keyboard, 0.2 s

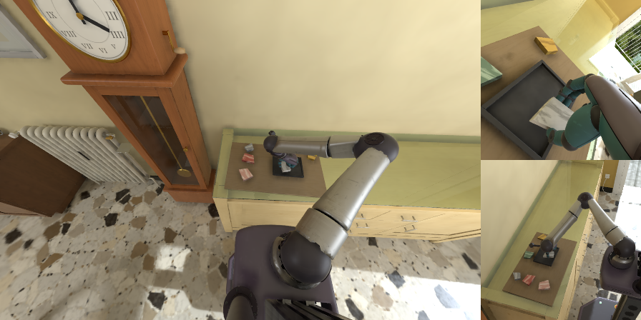R 252 741 491, 0 100 -1, 99 0 11, 43, tips 15 17 124, 23 76 125, 6 75 125, -10 42 56, -22 42 51. Base. Camera 820, 0 82 58, 100 0 0

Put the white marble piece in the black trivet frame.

> a13 f3 w2 e7 x15
